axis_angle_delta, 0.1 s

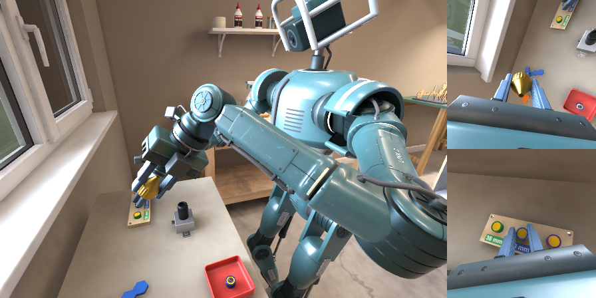R 619 -114 34, 63 30 -72, 43 -90 0, 24. L 541 205 284, 61 -17 -77, -79 -14 -60, 38. Base. Camera 501 592 526, -26 -88 -41, -96 29 -1

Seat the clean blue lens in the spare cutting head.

right position: -0.2 0.1 1.6; rotation: 0.62 0.77 0.11 0.1; gripper: 1.9
left position: 0.0 0.0 0.0; gripper: 0.0
